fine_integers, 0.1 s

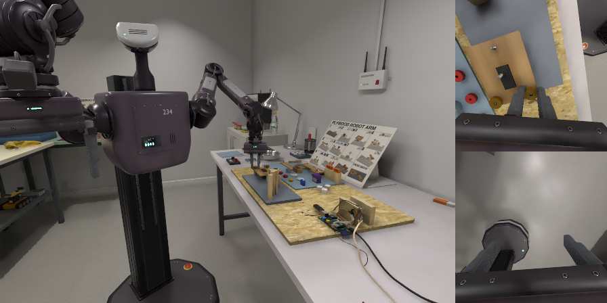R 425 -323 297, 0 0 -100, 0 -100 0, 110. L 145 487 72, 1 0 -100, -79 -62 0, 21. Base. Camera 847 -339 410, -72 66 -23, 68 73 -3
42544,-32303,29745,-31408,1,43,11000,14540,48741,7245,-28233,13725,-71,2092,0,0,0

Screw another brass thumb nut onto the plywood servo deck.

42508,-32286,29817,-31405,4,14,11000,14446,48711,7185,-26941,16143,-49,3592,-2,-4,-1
